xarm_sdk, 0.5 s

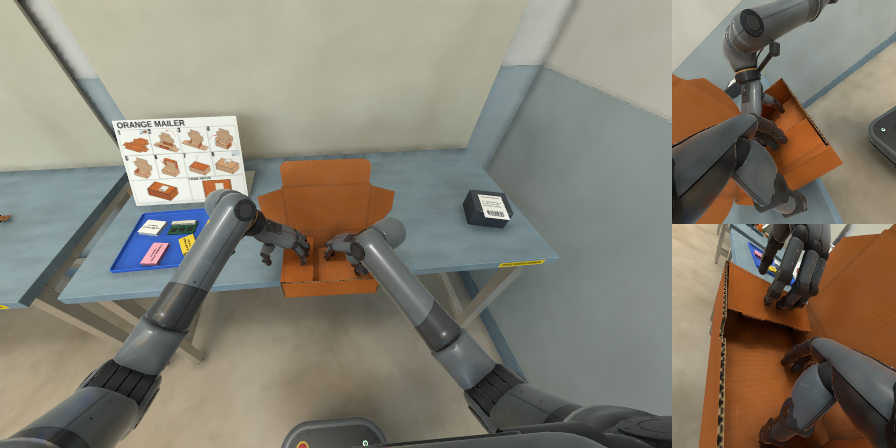R 545 -56 867, 2 1 -100, 64 77 2, 85, tips 16 -6 123, 28 96 125, 6 95 124, -17 97 121. L 521 104 936, 1 4 -100, -6 100 4, 76, tips 17 -1 123, 28 -93 125, 6 -94 125, -17 -93 121. Base. Camera 125 -5 1495, 68 -5 -73, -7 -100 0
right.set_servo_cartesian([544.9, -55.8, 867.2, 179.0, 0.5, 140.0])
right.set_gripper_position(750)
right.move_thumb(16.3, -5.7, 122.7)
right.move_index(28.1, 96.3, 124.8)
right.move_middle(5.6, 94.6, 123.6)
right.move_ring(-17.1, 96.6, 120.8)
left.set_servo_cartesian([520.8, 104.5, 936.1, 178.0, 0.5, -176.8])
left.set_gripper_position(670)
left.move_thumb(17.4, -1.1, 123.1)
left.move_index(27.8, -92.7, 124.7)
left.move_middle(5.6, -93.9, 125.0)
left.move_ring(-16.7, -92.7, 120.8)
base.move(0.0, 0.0, 0.0)

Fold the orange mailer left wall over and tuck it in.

right.set_servo_cartesian([542.7, -58.7, 849.1, 179.4, -0.3, 140.1])
right.set_gripper_position(727)
right.move_thumb(17.2, -1.7, 123.5)
right.move_index(28.0, 96.3, 124.8)
right.move_middle(5.6, 96.4, 124.9)
right.move_ring(-16.9, 96.4, 121.4)
left.set_servo_cartesian([535.4, 88.7, 913.3, 179.7, 10.0, -178.6])
left.set_gripper_position(352)
left.move_thumb(16.6, -20.1, 123.9)
left.move_index(26.0, -72.8, 124.7)
left.move_middle(5.6, -74.6, 124.9)
left.move_ring(-14.9, -71.8, 120.9)
